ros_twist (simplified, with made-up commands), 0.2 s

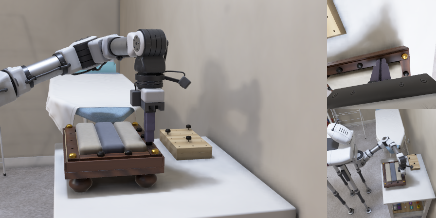R 674 -201 106, 1 -1 -100, 0 -100 1, 3. Base. Camera 463 -1185 384, 24 95 -20, 97 -24 2

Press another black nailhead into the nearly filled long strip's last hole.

twist: {linear: {x: 0.000, y: -0.001, z: -0.035}, angular: {x: 0.00, y: 0.00, z: 0.00}}
gripper: {position: 0.007}
cmd_vel: {linear: {x: 0.000, y: 0.000}, angular: {z: 0.00}}
